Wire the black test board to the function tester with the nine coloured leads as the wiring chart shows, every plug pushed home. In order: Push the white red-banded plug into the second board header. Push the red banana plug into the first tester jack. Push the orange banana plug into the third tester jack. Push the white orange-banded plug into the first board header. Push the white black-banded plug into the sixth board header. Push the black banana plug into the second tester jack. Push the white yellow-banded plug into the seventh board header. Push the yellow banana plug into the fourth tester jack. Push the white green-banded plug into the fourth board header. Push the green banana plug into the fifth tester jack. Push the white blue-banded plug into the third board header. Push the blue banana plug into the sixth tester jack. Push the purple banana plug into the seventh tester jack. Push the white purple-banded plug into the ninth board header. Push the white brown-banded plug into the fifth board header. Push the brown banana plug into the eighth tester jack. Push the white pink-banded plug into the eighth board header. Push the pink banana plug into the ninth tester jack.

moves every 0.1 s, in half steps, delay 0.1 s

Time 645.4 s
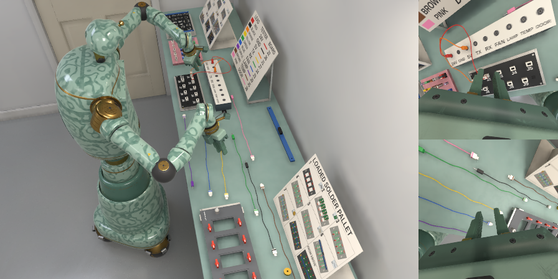C547 R501819530530595488569470434026e448780475 L472820680524594523461531413022e403751713

B509429500
B509428500
B509429500
B509429500
B509430500
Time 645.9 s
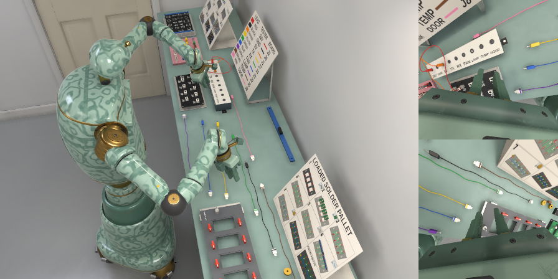C547 R513819494530595488569470434026e459780439 L484820644524594523461531413022e415751676

B509432500
B509434500
B508436500
B508439501
B507442501
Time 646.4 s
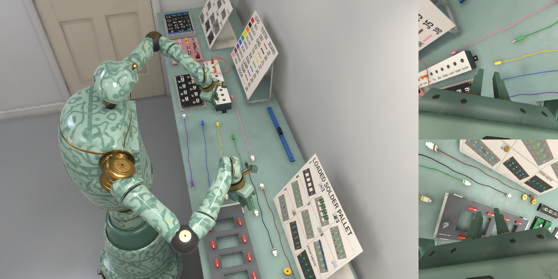C547 R524819460530595488569470434026e470780405 L495820610524594523461531413022e426751643

B507445500
B506449500
B506452500
B506456500
B505461500
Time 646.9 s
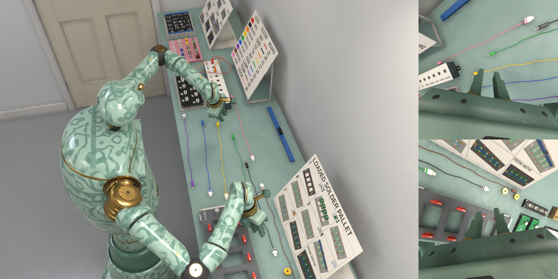C547 R532819434530595488569470434026e479780379 L503820583524594523461531413022e434751616

B504465500
R499498502 B504470500
B504474500
B503480500
B502485500
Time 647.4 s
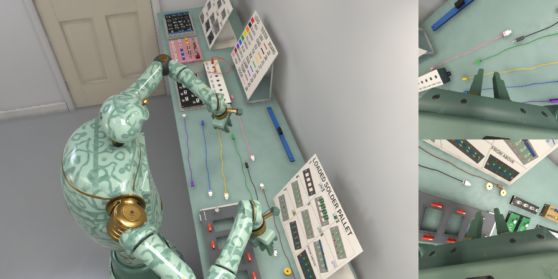C547 R538819417530595488569470434026e484780362 L509820566524594523461531413022e440751599

B501490500
B500495500
hold
hold
R500504506496498502500
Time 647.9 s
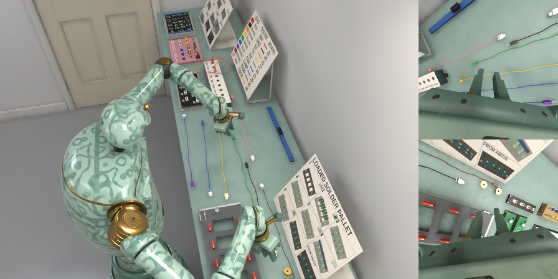C547 R539819412530595488569470434026e486780357 L510820562524594523461531413022e441751594

R502510510493494505500
R503518518486488509500
R505526528481484513500
R507534538474478517500
R509540545469474521500
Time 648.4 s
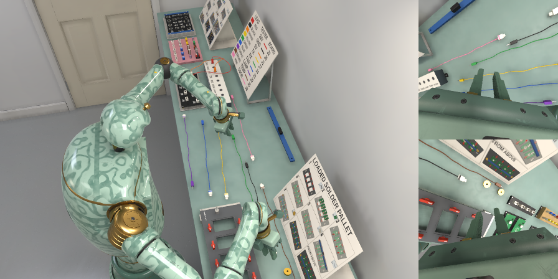C547 R540823416526595482575468442026e490781364 L510820562524594523461531413022e441751594

R510544549467470522500
R510542549467470522500
R509544550466470524500
R511544552465470522500e525504605
R512544550466470521500e517506608
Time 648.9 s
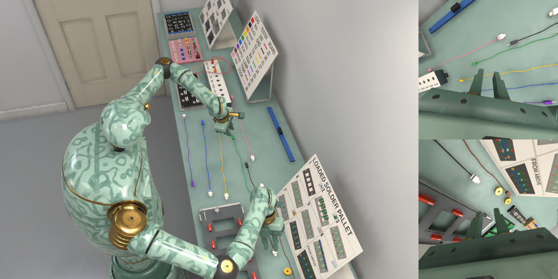C547 R543834428514590459593473473026e500784387 L510820562524594523461531413022e441751594

R513542549466470521500e503518612
R511544545467470522500
R510546540467470522500
R506544529470474519500
R506538521477478514500
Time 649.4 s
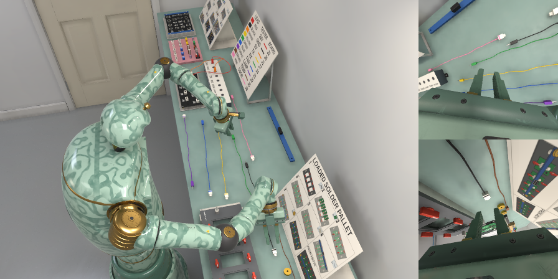C547 R546846440511577437599490505026e500789416 L510820562524594523461531413022e441751594

R504528511484484510500
R502518507490488505500
R502510504
R502504501500498500500
R500500500
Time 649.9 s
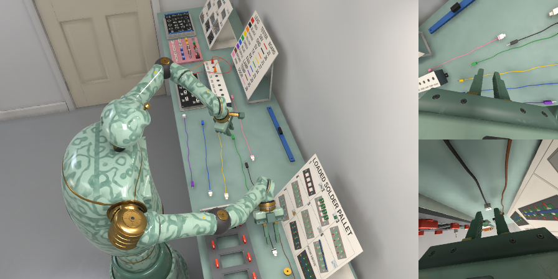C547 R547853444514568428598500518026e495791431 L510820562524594523461531413022e441751594

hold
R500500497
R501504487
R501510477
R501514474
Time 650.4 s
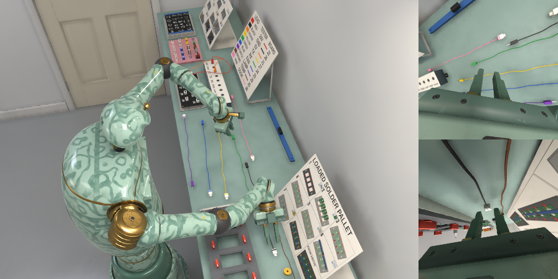C547 R547853443514568428598500519026e495792430 L510820562524594523461531413022e441751594

R501516474
R502516483
R502514489
R501510496
hold
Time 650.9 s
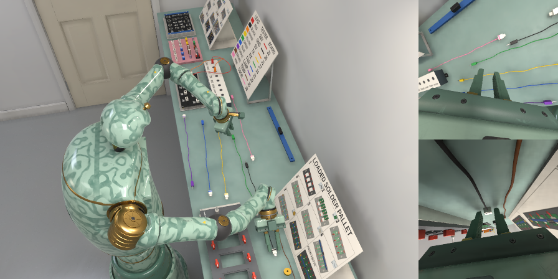C547 R548857438514568428598500518026e495794427 L510820562524594523461531413022e441751594

R498500499
hold
R498498499500500500474
hold
hold
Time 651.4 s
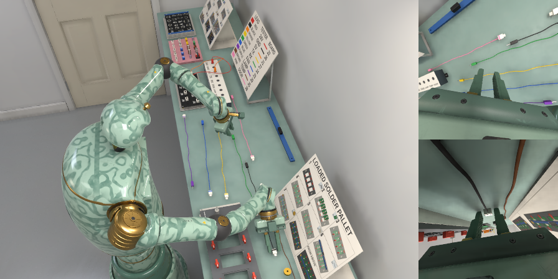C547 R548858437514568428598500518025e495794426 L510820562524594523461531413022e441751594

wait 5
R498500499
hold
hold
hold
R496490502505504497500
R493480502511508494500
R489466504518514489500
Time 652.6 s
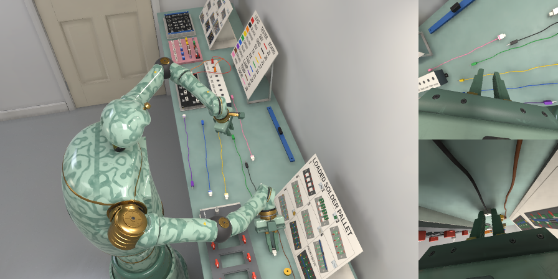C547 R547856438514570430599498517015e495794425 L510820562524594523461531413022e441751594

R485460505524522484500
R482464508531528479500 L501504496503502503500
R481472510535532475500 L505508491505506507500
R482478511538534475500 L510518485509512514500
R484480512538534475500 L516524479513518519500
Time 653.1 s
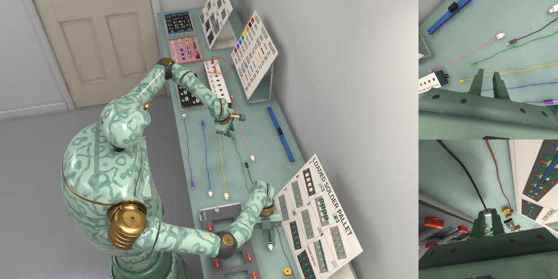C547 R543848440514583447597479493015e499791409 L511821561522595524458531415022e443751593

R484480512538534475500 L519534472517522526500
R484480512538532475500 L523540467522526530500
R485478511540532476500 L527542463525528532500
R485478511540532476500 L527542463524530534500
R485478511538534475500 L529542464524530534500
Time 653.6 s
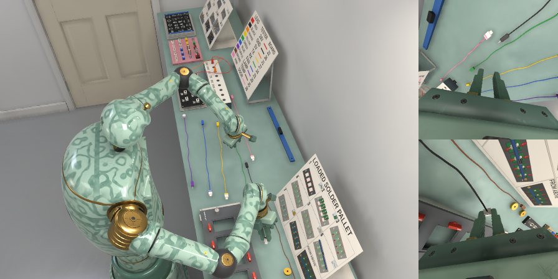C547 R539843443522594473583467456015e498791393 L517831553504592538432531433022e461753580

R485476511537534473500 L529544464524530534500
R487476512538532475500 L529542464525530532500
R485476511538530475500 L527544466525530532500
R486476509537530473500 L526544470524530534500
R489474509535530475500 L524544473522530533500
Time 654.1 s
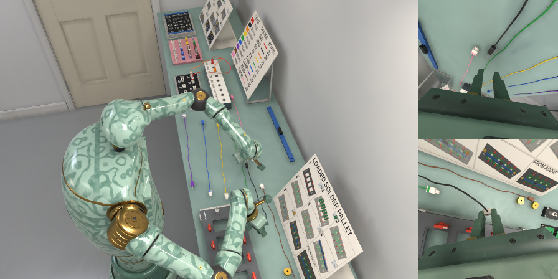C547 R536837446539592496558472423015e493793380 L524843544490581558410517460022e478763555

R489478509531526479500 L520542480520526528500
R491482508524520484500 L513538488518522521500
R495488503515514489500 L507528492514516515500
R496494502508508494500 L504516495508510509500
L503508500
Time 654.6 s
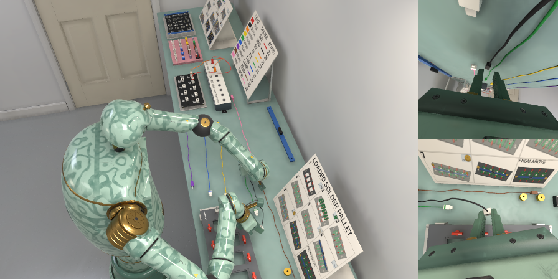C547 R534832448553585506538483409015e489796374 L528852539486569571402501480022e481778534

R499498502501500498500
hold
hold
L498500509500506500500
L495504517500510500500
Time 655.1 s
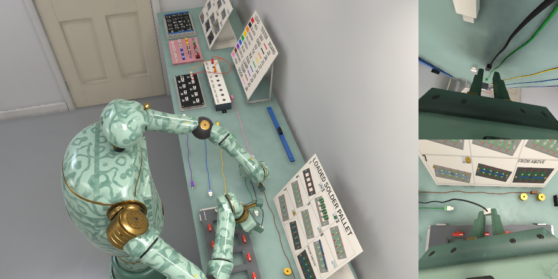C547 R534832448553584507537484409015e488797374 L528853539486568572402500481022e481780532

L494508522500510500500
L496512520500508500500
L497514516
L498514511
L498510506
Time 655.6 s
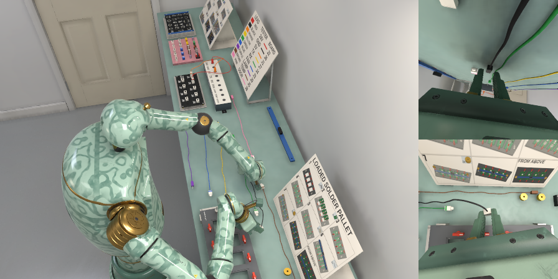C547 R534832448553584507537484409015e488797374 L528856544491568573401500488022e480780538

hold
L500498500501500498500
L500498500501500498478
hold
hold
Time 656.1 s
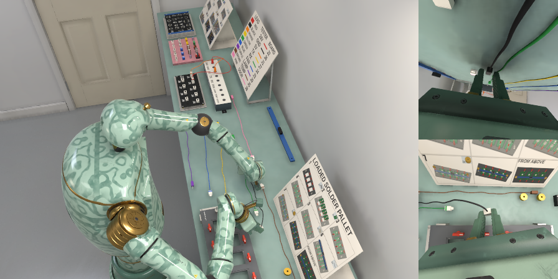C547 R534832448553584507537484409015e488797374 L527857544492568573401501488011e480781538

hold
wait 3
R499494502504502498500 L497490497497496497500
R499488504507506495500 L495480493492492491500
R498482509509508492500 L491466489488486484500
R498480511509510492500 L486458485483478477500
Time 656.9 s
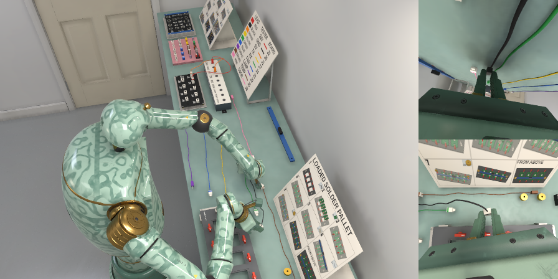C547 R534831448555583508534486407015e488797374 L527854543492571570401505484011e480778540

R499480510511510491500 L487458478477472472500
R499480510512510492500 L488464471475468468500
R499480510512508492500 L491468468474468466500
R499480510509508492500 L492468467472468465500e489456543
R499480510509510492500 L491468468472468465500
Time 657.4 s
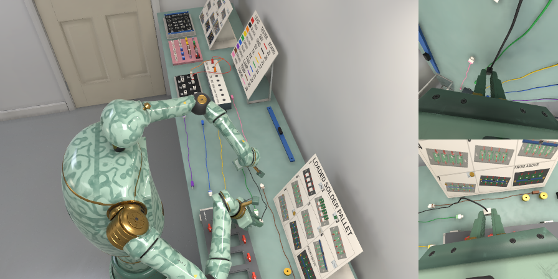C547 R534826451562578511526494404015e488798375 L524845537498585553413524457011e479766553

R499480510511510491500 L491468468472468465500
R499482507509508492500 L492466467472466465500
R498486506507506495500 L494466468472468465500
Re502496501 L494466468474468466500
R499498502 L494466468474468466500
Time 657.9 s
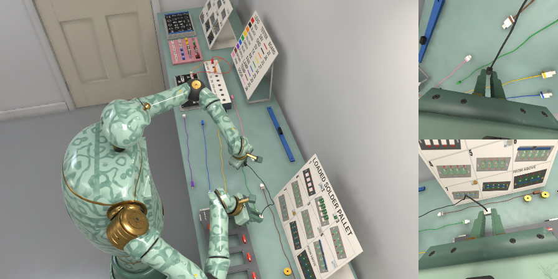C547 R534822453567573512518500402015e488799376 L522836529514593533440534428011e474757564

L494462468473468463500
L494464471473468463500
L495464472474470466500
L495466472475470468500
L495470475480476472500
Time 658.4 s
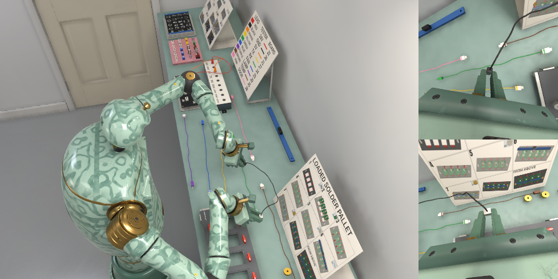C547 R534822453567573512518500402015e488799376 L521827521536592518474529408011e469753571

L496476480483480477500
L498484487489486485500
L498490493494492492500
hold
L500498500498500499500
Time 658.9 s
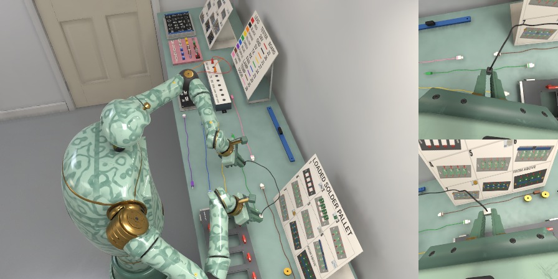C547 R534822453567573512518500402015e488799376 L520823517547587514491521403011e467752574

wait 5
L498500499
hold
hold
hold
hold
B499503500
B498507500
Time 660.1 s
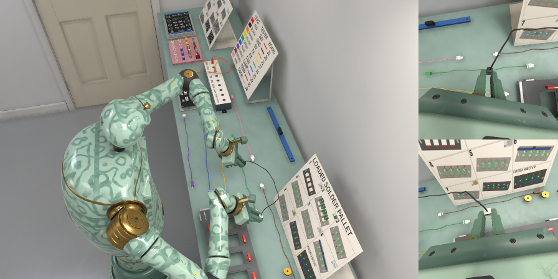C547 R534822453567573512518500402015e488799376 L520823517547587514491520402011e467752574

B497510500
B496513500
B495517500
B495521500
B494524500
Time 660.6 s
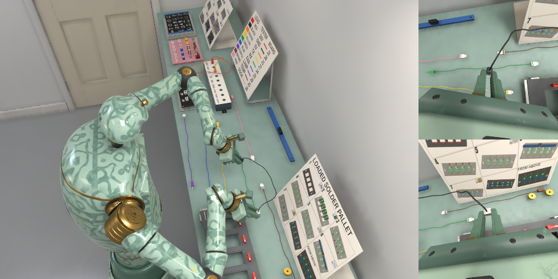C547 R531822458567573512518500402015e485799382 L518823522547587514491520403011e464752579

B492528500
B491531501
B491533501
B490536500
B489540500
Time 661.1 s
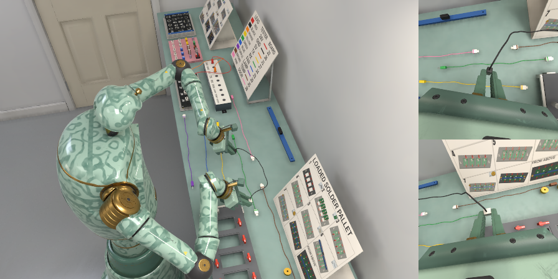C547 R524821473567573513519500402015e479799396 L511823537547587514491520402011e457752593

B488543500
B488544501
B487547501
B487549500
B486551500
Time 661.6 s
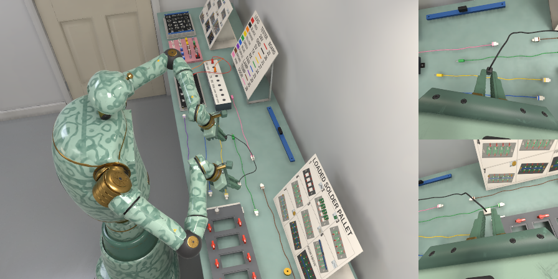C547 R514822493567573513519500402015e469799417 L501823557547587514491520402011e447752614

B485553501
B485554501
B485555500
B484557500
B484557501
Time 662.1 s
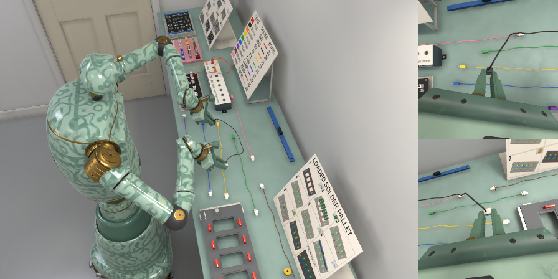C547 R501822519567573513519500402015e456799442 L488823583547587514492520402011e434752640

B484558501
B484558501
B484559500
B484559500
B484558501
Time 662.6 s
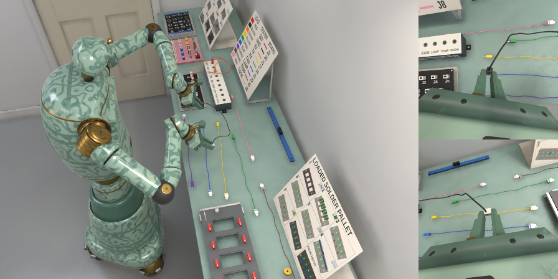C547 R487822548567573513519500402015e442799471 L474823612547587514492520402011e420752668

B484557501
B484557500
B485556500
B485555501
B485554501
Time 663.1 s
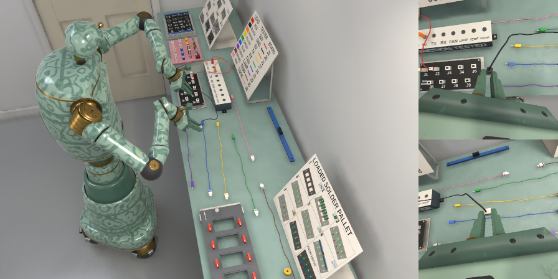C547 R473822576567573513519500402015e429799499 L460823640547587514492520402011e406752696

B485553500
B486550500
B487549500
B488546501
B488544501
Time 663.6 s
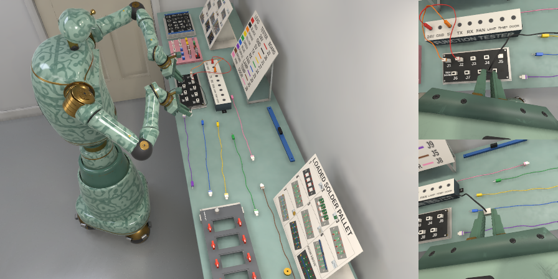C547 R461821601567573513519500402015e416799524 L447823665547587514492520402011e393752721

B488541500
B489539500
B490536500
B491533501
B492530501
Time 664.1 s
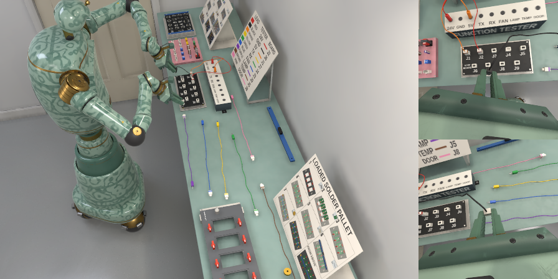C547 R451821621567573513519500402015e407799544 L437823685547587514492520402011e383752741

B492527500
B493524500
B494521500
B496517500
B497513500
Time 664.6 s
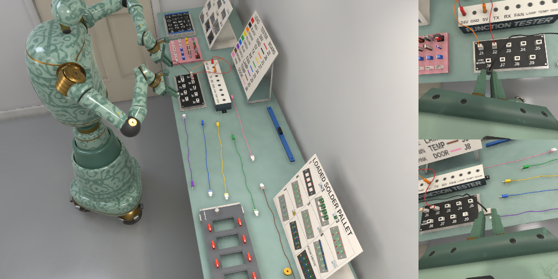C547 R444821634567573513520500402015e400799557 L430823698547587514492520402011e376752754

B497509500
B498506500
hold
hold
hold
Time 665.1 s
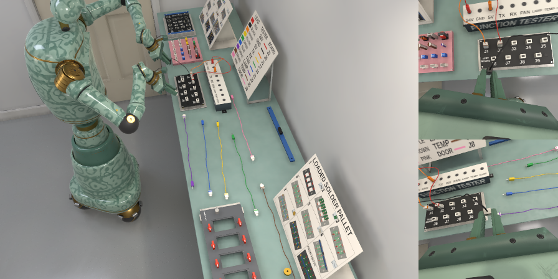C547 R442821638567573513520500402015e398799561 L428823702547587514492520402011e374752758

hold
hold
hold
hold
R500500516 L504498514498498499500
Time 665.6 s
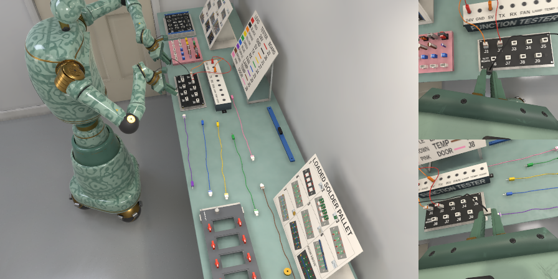C547 R443822638567573513520500402015e398799561 L428823702547587514492520402011e374752758

R499500534 L509498532497496495500
R500500564 L518498558494494492500
R500500588 L525496581494492489500
R501500605 L531494599492490485500
R500500609e516500607 L533494606490488484500
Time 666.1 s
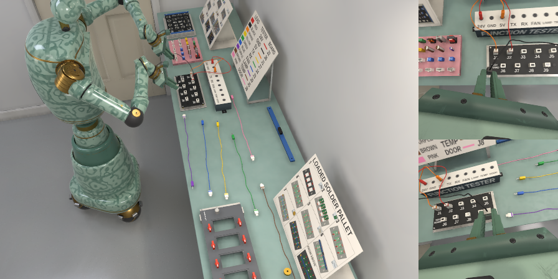C547 R443822653567574513520499402015e401801573 L433822715552585513498516401011e367754765

R500500612501500498500e511492608 L533494606490486484500
R501500615e506488609 L534494607492486485500
R500502612e499484608 L534494607492488485500
R500502612e493478605 L534494607490488484500
R500510612501500498500e487472603 L531494599492490485500
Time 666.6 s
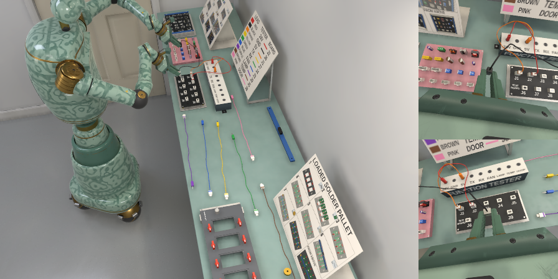C547 R443823682567573512519499402015e403800602 L443821743561578513512507401011e353758776

R500524603e481474595 L525494583492490488500
R501554578e476488570 L518496558495492490500
R501582551e476504546 L509496535497496495500
R502582525 L504496514
R499570513
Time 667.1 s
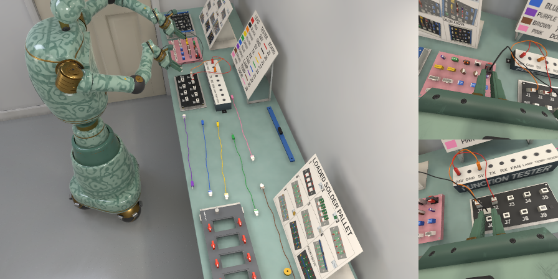C547 R443836703567573512518499402015e398795623 L448820760567573513518500402011e346760780

R499552504
R498536499
R498518499
hold
hold
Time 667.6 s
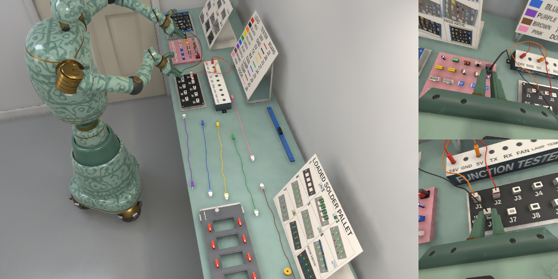C547 R443846704567573513519500402015e395798626 L448820760567573512518500402011e346760780

hold
R498502499
R497506497
R497510497
R498510499
R500510500
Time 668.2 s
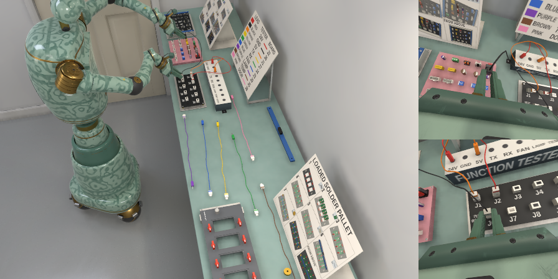C547 R443847704567573513519500402015e394799625 L448820760567573512518500402011e346760780

R499510502
R500512500
R498516499
R498520499500500503500
R498522499
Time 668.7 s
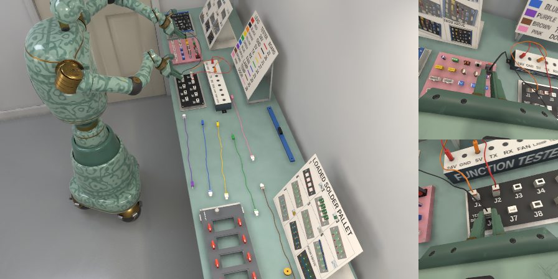C547 R443849704568572513519500402015e394799626 L448820760567573513518500402011e346759780

R500522500
R498516499
hold
hold
R498506499
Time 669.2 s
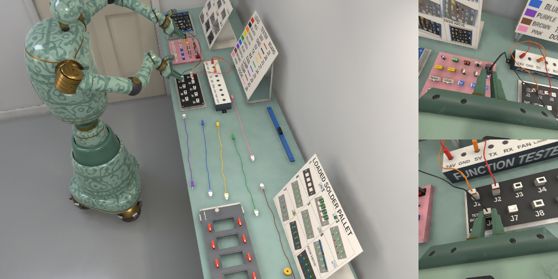C547 R443850704569572513519500402015e393800626 L448820760567573513518500402011e346760780

R500500500499500504511
R500498500
hold
L498498499
R497496497
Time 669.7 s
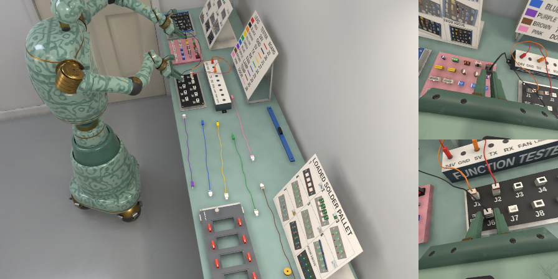C547 R443850704567573513519500402026e393800626 L448820760567573512518500402011e346760780

R490482496e508496491
R480466496e511496488
R474442496e511494488
R477424493e512492489
R482404490499500502500
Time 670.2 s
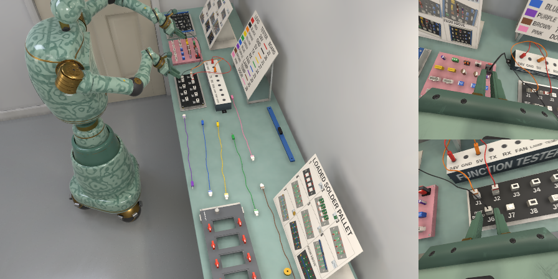C547 R440843703567573513519500402026e395799624 L448820760567573512518500402011e346760780

R486400480497498503500
R494418447492494506500
R501444413488490508500e527506436
R508474393484488510500e527508417
R514490387481486513500 L501498496
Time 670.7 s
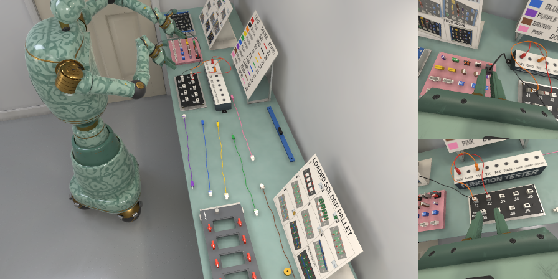C547 R437822693563576513524497403026e400798615 L448820760567573512518500402011e346760780

R514498384481486513500 L509500489
R512500383481486513500 L521502479
R512500383481486513500 L541502459
R513500381481486513500 L559502442
R513500381481486513500 L571504432
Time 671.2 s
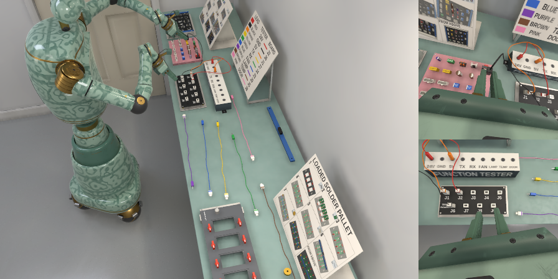C547 R440821664554584508538485409026e404800591 L453821755567573512518500402011e352760777

R514498384480486514500 L576504425e584504438
R512498383480486514500 L577504424e583504429
R513498381483486514500 L578504422e580508421
R511498382483486514500 L577504424e575514414
R512498383481486513500 L576506425e566516409
